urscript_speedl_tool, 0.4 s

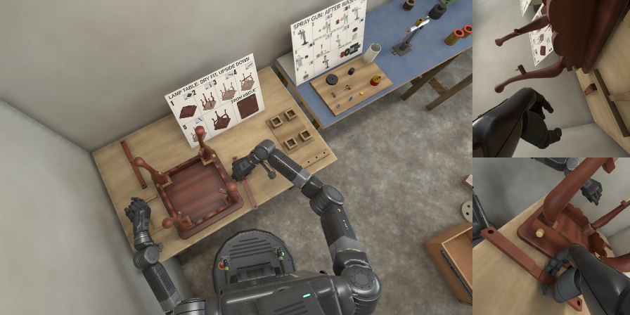R 27 1164 289, -1 100 0, -89 -1 -45, 20, tips 15 27 125, 24 62 126, 7 60 126, -10 40 66, -21 39 60. L -427 1049 141, -79 24 56, -51 24 -83, 20, tips 15 -22 124, 15 -72 125, 7 -43 74, -10 -41 66, -21 -39 59. Base. Camera 1181, 0 95 31, 100 0 0

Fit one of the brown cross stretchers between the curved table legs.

speedl(in_tool([0.001, 0.002, -0.001, 0.00, 0.00, 0.00]), a=5) # right
rq_move(250) # right
set_thumb([0.006, 0.048, -0.022]) # right
set_index([-0.005, -0.027, -0.013]) # right
set_middle([-0.002, -0.025, -0.016]) # right
set_ring([0.000, 0.000, -0.006]) # right
set_little([0.000, 0.000, -0.008]) # right
speedl(in_tool([0.000, 0.000, 0.000, 0.00, 0.00, 0.00]), a=5) # left
rq_move(202) # left
set_thumb([0.000, 0.000, 0.000]) # left
set_index([0.000, 0.000, 0.000]) # left
set_middle([0.000, 0.000, 0.000]) # left
set_ring([0.000, 0.000, 0.000]) # left
set_little([0.000, 0.000, 0.000]) # left
set_base([0.000, 0.000, 0.000])
